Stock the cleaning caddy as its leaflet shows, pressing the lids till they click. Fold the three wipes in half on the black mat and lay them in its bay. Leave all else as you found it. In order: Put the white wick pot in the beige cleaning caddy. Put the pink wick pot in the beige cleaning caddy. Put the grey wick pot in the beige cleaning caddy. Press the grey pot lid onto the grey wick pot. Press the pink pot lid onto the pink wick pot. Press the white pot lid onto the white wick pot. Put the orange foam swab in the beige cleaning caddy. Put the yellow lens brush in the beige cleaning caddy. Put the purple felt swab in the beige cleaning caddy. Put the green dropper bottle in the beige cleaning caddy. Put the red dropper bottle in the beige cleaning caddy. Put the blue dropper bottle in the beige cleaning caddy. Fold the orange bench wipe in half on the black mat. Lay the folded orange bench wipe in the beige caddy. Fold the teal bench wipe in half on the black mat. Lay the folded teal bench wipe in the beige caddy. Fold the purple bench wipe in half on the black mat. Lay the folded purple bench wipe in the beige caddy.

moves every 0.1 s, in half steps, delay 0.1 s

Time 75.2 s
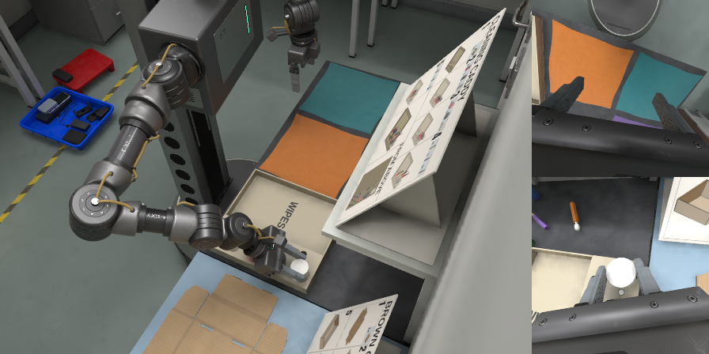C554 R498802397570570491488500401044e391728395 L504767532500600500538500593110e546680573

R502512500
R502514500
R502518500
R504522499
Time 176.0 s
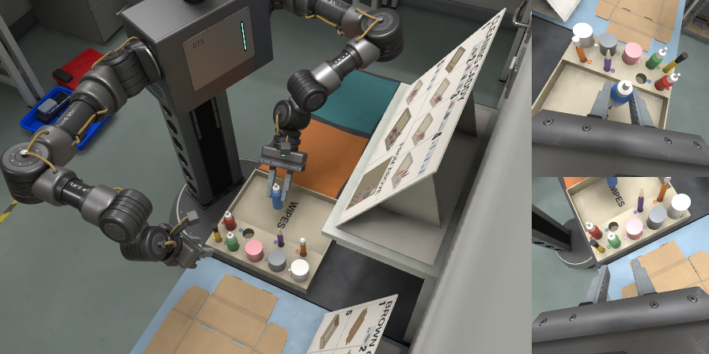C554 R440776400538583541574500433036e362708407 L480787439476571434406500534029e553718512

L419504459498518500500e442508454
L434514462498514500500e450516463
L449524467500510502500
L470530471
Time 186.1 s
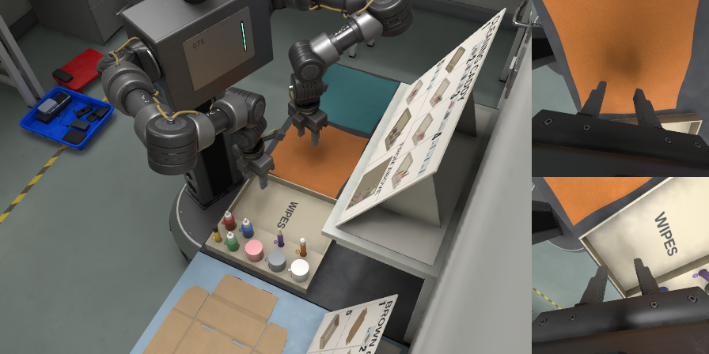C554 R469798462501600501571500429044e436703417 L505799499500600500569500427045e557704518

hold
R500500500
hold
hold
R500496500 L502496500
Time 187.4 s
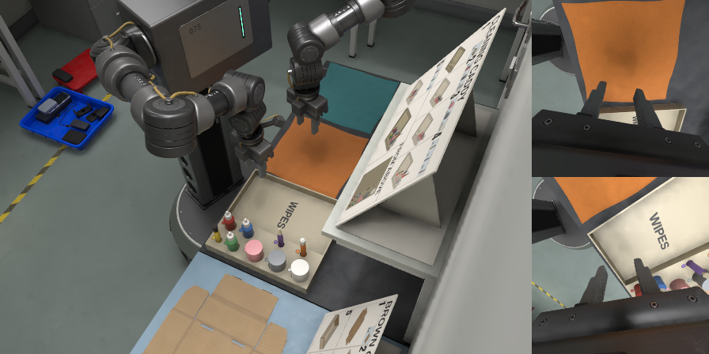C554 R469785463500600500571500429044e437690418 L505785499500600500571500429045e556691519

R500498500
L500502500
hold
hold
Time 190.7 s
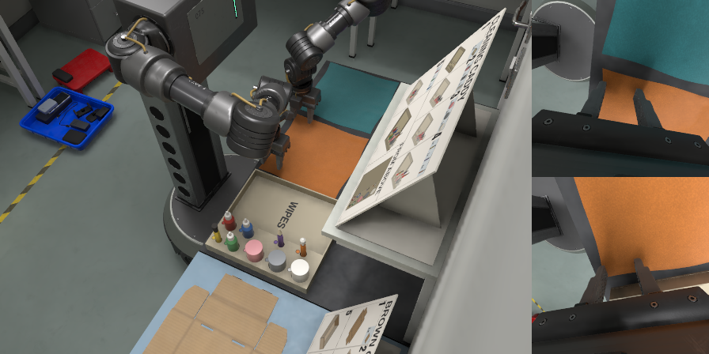C554 R478815490500600500589500454044e474717437 L502815535500600500588500453045e551718556

R500512500 L500512500
hold
L500502500500500500497
hold
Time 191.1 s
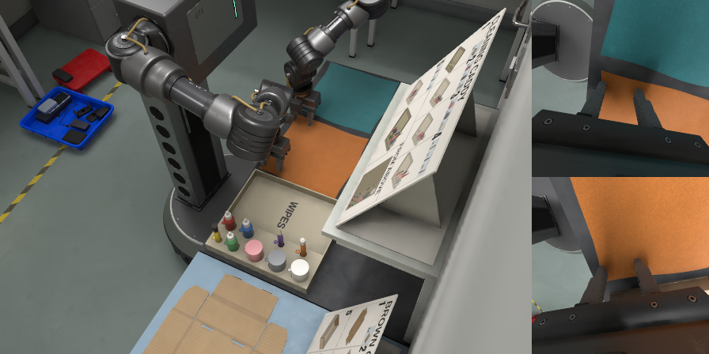C554 R478817490500600500589500453044e474719437 L502817535500600500588500453045e551720557

hold
hold
hold
hold
R500502500500500500493 L500502500500500500495
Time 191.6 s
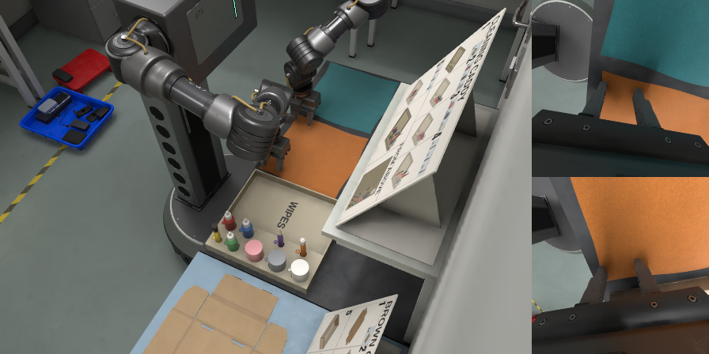C554 R478817490500600499589500453044e474719437 L502817535500600500588500453042e551720557

hold
hold
hold
R500502500502500500495 L500502500500500500495
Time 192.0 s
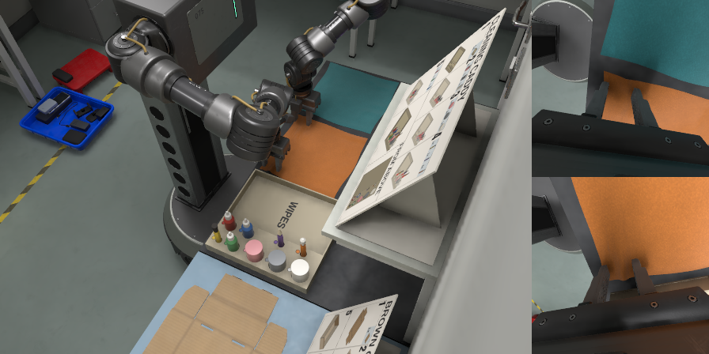C554 R478817490500600499589500454037e474719437 L502817534500600500588500453037e551720556

hold
hold
hold
R500502500500502500495 L500502502500500500495
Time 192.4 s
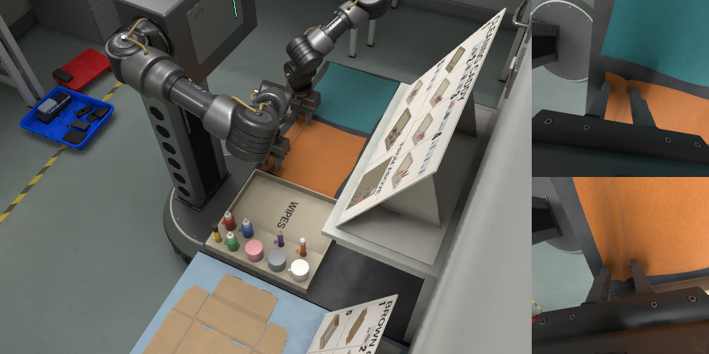C554 R478817490500600500589500454032e474719437 L502817534500600500588500453032e551720556

hold
R500502500500500500500
hold
R500502500500500500495 L500504500500500502495
hold
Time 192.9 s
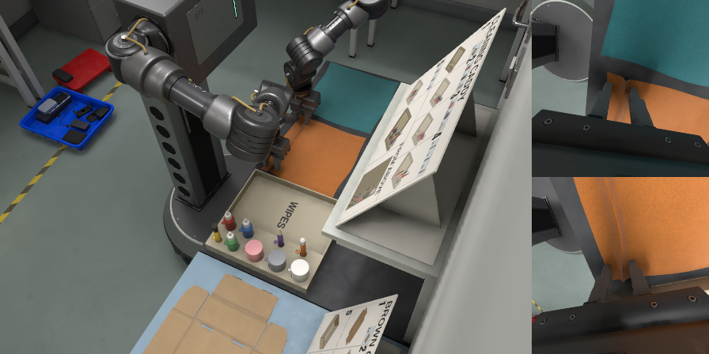C554 R478817490500600500588500453028e474719437 L502817535500600500588500453028e551721556

L500502502500500500500
hold
R500502500500500500494 L500504500500500500494
hold
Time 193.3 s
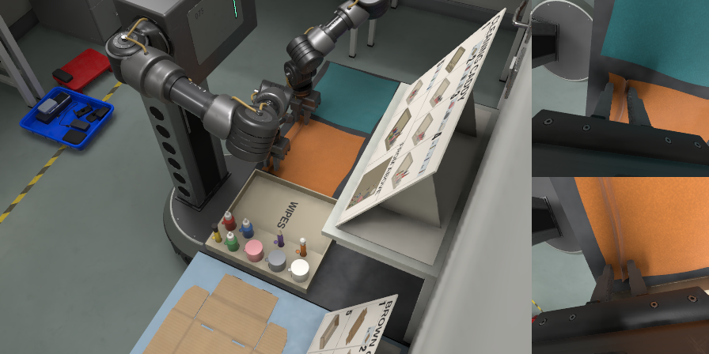C554 R478817490500600500588500453023e474719437 L502817535500600499588500453023e551721557

hold
hold
R502502500500500500495 L502504500502500500495
hold
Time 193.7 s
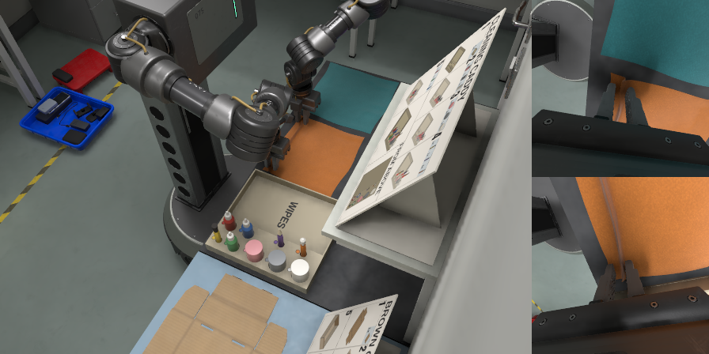C554 R478817490500600500588500453017e474719437 L502817535500600499588500453017e551721557

hold
hold
R500502500500500500496 L500502502500500500496
hold
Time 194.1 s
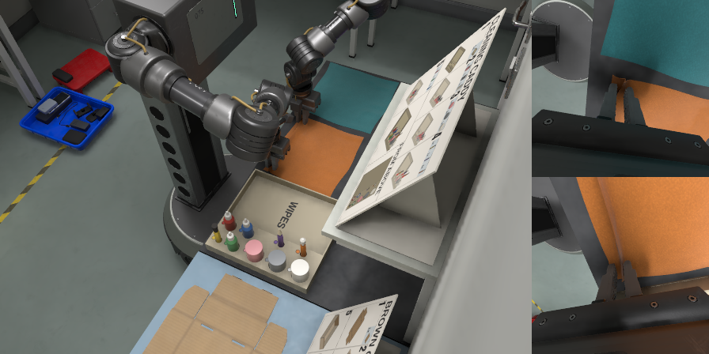C554 R478817490500600500588500453013e474719437 L502817534500600500588500453013e551721557

L500504502
hold
R500502500500500500495
hold
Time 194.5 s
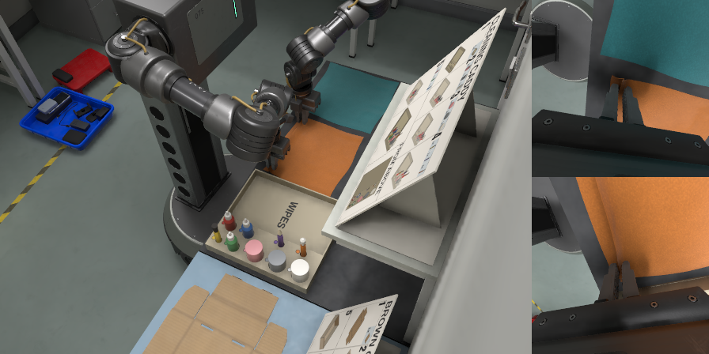C554 R478817490500600500588500453003e474719437 L502817534500600500588500453009e551721557

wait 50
R502492498 L504494499
R506482497 L508482498
R511470494 L511470496500500500495
R513464493 L513464491500500500493
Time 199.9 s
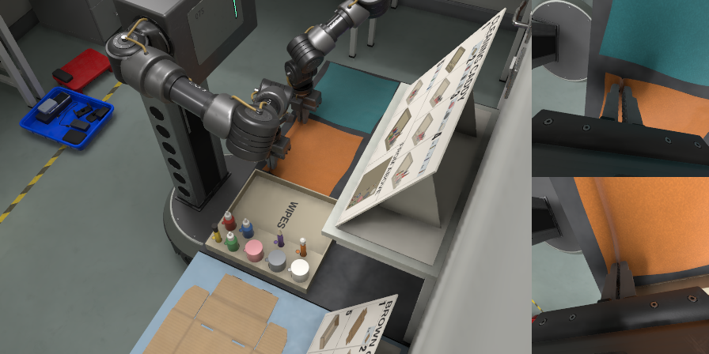C554 R478816490500600500588500453002e474717436 L503816534500600500588500453007e551719557

R518462490 L518462488
R522466488 L522466488
R526470487 L526470487
R528472486 L528474486
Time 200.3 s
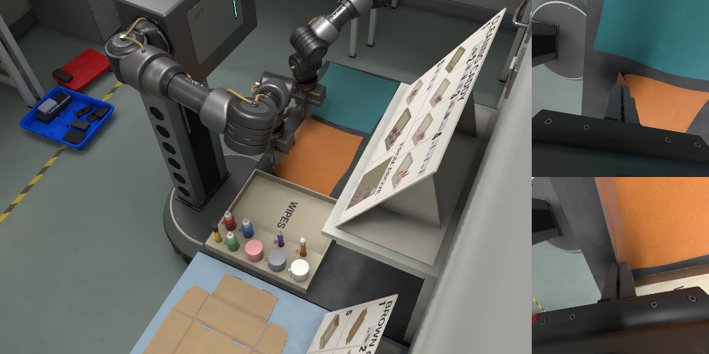C554 R482808488500600500588500453002e473711435 L506808532500600500588500453002e553712559

R530476484 L530476484
R531480482 L531480482
R535486481 L535484481e507480515
R537488481 L535488481e509482517
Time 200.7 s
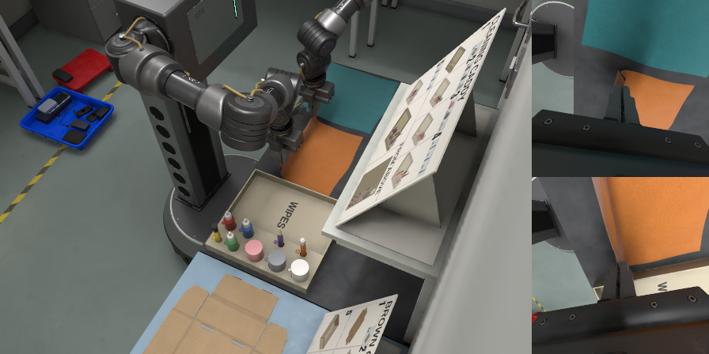C554 R488803485500600500588500453002e472706434 L512803529500600500588500453002e555707562

R531492484 L531492484e504486509
R524494487 L524494487
R511496494 L513496493
hold
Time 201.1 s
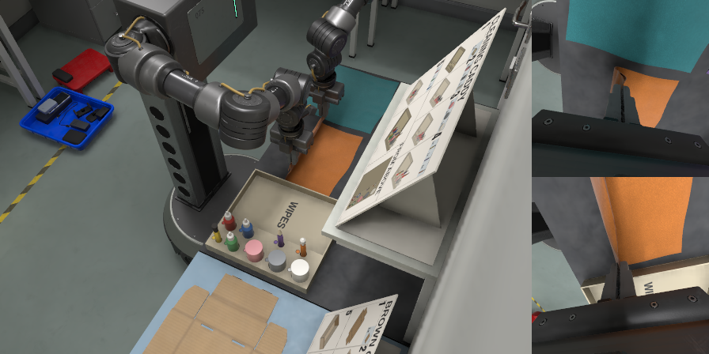C554 R494802481500600500588500453002e471704433 L519802526500600500588500453002e555704564

hold
hold
hold
R509504496 L509504496
